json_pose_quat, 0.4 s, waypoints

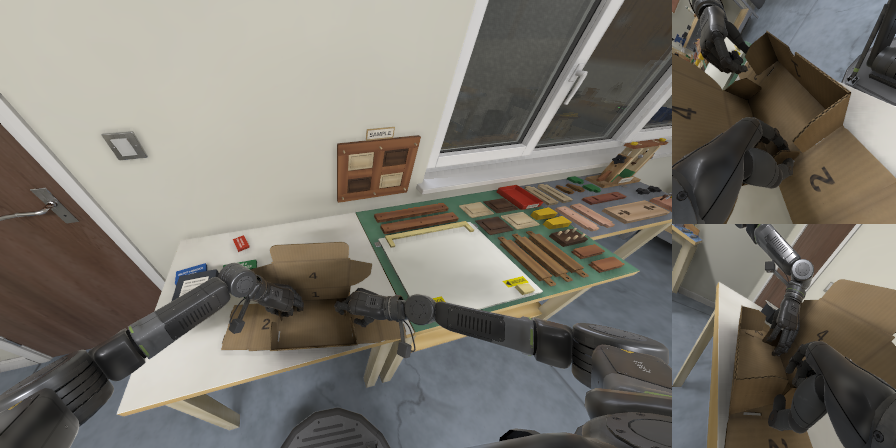R 368 -94 58, 20 39 -90, 41 80 44, 21, tips 17 22 107, 17 72 108, 7 44 75, -10 40 66, -22 39 60. L 431 110 28, 19 17 -97, 10 98 19, 22, tips 18 -44 121, 21 -56 121, 2 -106 126, -12 -107 122, -27 -103 103. Base. Camera 68 -14 708, 73 -11 -67, -15 -99 0
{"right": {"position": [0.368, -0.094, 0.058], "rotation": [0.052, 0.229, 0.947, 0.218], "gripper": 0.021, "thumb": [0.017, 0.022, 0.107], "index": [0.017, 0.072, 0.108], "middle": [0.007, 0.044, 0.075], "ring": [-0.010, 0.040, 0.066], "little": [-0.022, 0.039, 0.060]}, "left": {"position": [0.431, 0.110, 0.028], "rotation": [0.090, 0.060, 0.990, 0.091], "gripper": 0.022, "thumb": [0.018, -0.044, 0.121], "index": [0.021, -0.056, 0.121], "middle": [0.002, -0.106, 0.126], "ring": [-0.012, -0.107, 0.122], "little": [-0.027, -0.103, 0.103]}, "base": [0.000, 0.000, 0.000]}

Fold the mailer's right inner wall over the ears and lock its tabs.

{"right": {"position": [0.361, -0.120, 0.086], "rotation": [0.054, 0.240, 0.944, 0.218], "thumb": [0.016, 0.022, 0.106], "index": [0.017, 0.072, 0.107], "middle": [0.006, 0.044, 0.075]}, "left": {"position": [0.431, 0.115, 0.012], "rotation": [0.082, 0.060, 0.990, 0.100], "gripper": 0.006, "thumb": [0.012, -0.063, 0.112], "index": [0.020, -0.044, 0.115], "middle": [0.002, -0.108, 0.126], "little": [-0.027, -0.104, 0.103]}, "base": [0.000, 0.000, 0.001]}
